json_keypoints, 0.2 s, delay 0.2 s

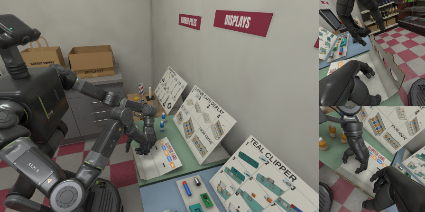R 435 -122 134, -30 -8 -95, 92 23 -31, 39, tips 14 13 127, 19 84 128, 5 50 111, -12 54 114, -26 61 107. L 467 -22 28, -33 -10 -94, -24 97 -2, 52, tips 15 -13 125, 24 -81 126, 6 -80 126, -10 -40 66, -22 -39 60. Base. Camera 504 -678 729, 8 84 -54, 100 -9 0
{"right": {"points": [471.6, -112.3, 247.7, 407.9, -128.7, 143.1, 462.4, -115.1, 124.5], "thumb": [14.5, 13.0, 126.7], "index": [19.3, 83.9, 128.0], "middle": [5.0, 50.5, 110.7], "ring": [-12.3, 54.3, 113.5], "little": [-26.0, 61.2, 106.9]}, "left": {"points": [506.1, -10.2, 141.2, 458.0, 13.1, 27.9, 475.5, -57.1, 29.1], "thumb": [15.0, -13.2, 124.5], "index": [23.9, -80.6, 125.6], "middle": [6.4, -80.4, 125.6], "ring": [-9.9, -40.2, 66.1], "little": [-21.6, -38.9, 59.8]}, "base": [0.0, 0.0, 0.000]}

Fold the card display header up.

{"right": {"points": [471.4, -112.3, 247.6, 393.2, -132.3, 147.9, 476.9, -111.4, 119.4], "thumb": [15.4, -12.1, 122.7], "index": [15.3, 105.9, 124.0], "middle": [6.0, 43.8, 74.0], "ring": [-9.6, 39.5, 67.0], "little": [-20.6, 39.2, 60.9]}, "left": {"points": [506.5, -10.0, 141.2, 458.2, 13.2, 27.8, 475.7, -57.0, 29.1], "thumb": [15.1, -13.1, 124.5], "index": [24.0, -80.5, 125.7], "middle": [6.4, -81.0, 125.6], "little": [-21.4, -39.3, 59.7]}}
